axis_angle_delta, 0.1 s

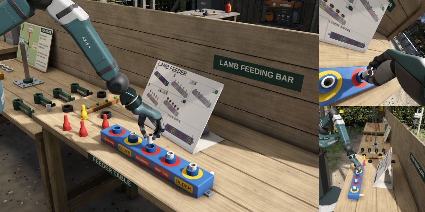R 612 -236 115, -1 1 -100, 91 -42 -1, 16, tips 15 29 124, 24 60 125, 6 60 125. Base. Camera 168 -1169 698, 42 81 -41, 89 -45 1

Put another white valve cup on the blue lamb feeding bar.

position: 0.0 -0.3 -0.9; rotation: -0.48 -0.86 0.18 0.4; gripper: 0.1; thumb: 0.0 0.8 -0.2; index: -0.1 -0.4 -0.1; middle: 0.0 -0.4 -0.1
base: 0.0 0.0 0.0
